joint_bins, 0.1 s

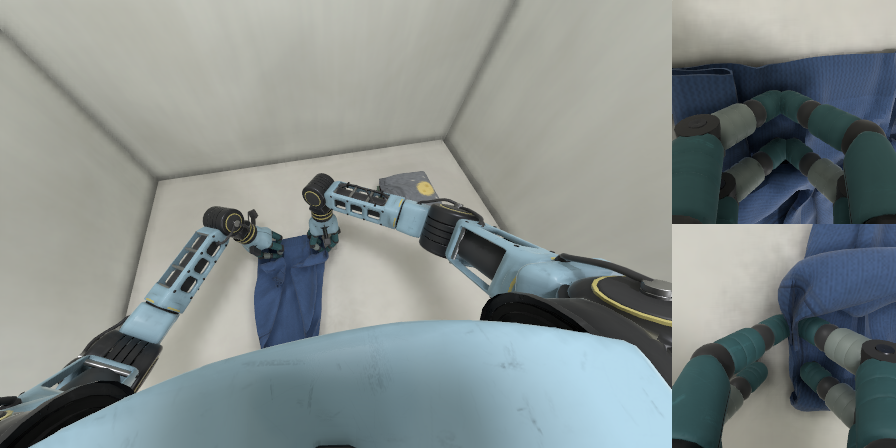R joints 46 12 -71 69 57 -89 -38, 421 -38 820, -22 1 -98, 0 100 1, 0, tips 18 -2 131, 19 15 131, -19 19 131, -19 -20 131. L joints 16 26 -35 91 -133 80 -60, 433 119 818, 0 -34 -94, 1 -94 34, 0, tips 19 3 129, 19 -6 130, -19 -3 130, -19 6 130. Torso joints 797. Base. Camera 118 -12 1480, 49 -10 -87, -19 -98 0

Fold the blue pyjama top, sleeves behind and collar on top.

128 130 128 129 128 128 127 0 128 128 128 128 128 128 128 128 128 128 129 128 128 128 128 128 128 128 128 0 128 128 128 128 128 128 128 128 128 128 128 128 128 128 128 128
